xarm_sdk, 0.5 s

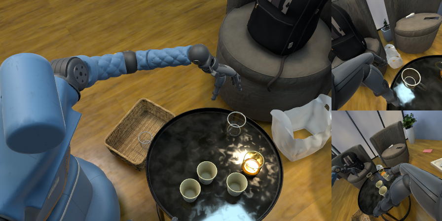R 538 -103 738, -23 84 -49, 97 21 -11, 96, tips 17 -13 122, 29 106 124, 6 107 125, -18 107 121. L 681 479 591, 14 -30 -94, -74 -66 10, 96, tips 17 13 122, 29 -102 125, 6 -107 125, -18 -107 121. Camera 662 -313 1623, -16 53 -83, 98 21 -5
right.set_servo_cartesian([538.1, -103.3, 737.9, -167.4, -59.7, 91.1])
right.set_gripper_position(850)
right.move_thumb(16.8, -12.7, 121.9)
right.move_index(29.1, 105.9, 123.5)
right.move_middle(5.6, 107.0, 124.6)
right.move_ring(-18.0, 106.8, 121.1)
left.set_servo_cartesian([681.2, 479.1, 591.4, 173.9, -18.2, -46.2])
left.set_gripper_position(850)
left.move_thumb(17.3, 12.8, 121.9)
left.move_index(28.6, -102.0, 124.8)
left.move_middle(5.6, -106.6, 125.0)
left.move_ring(-18.0, -107.0, 121.3)

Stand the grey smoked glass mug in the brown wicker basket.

right.set_servo_cartesian([538.1, -103.6, 738.0, -167.4, -59.8, 91.1])
left.set_servo_cartesian([718.6, 449.6, 592.0, 173.6, -18.6, -48.8])
left.move_thumb(17.4, 12.9, 122.1)
left.move_index(29.4, -106.0, 122.9)
left.move_middle(5.6, -106.4, 124.9)
left.move_ring(-17.9, -106.2, 121.4)
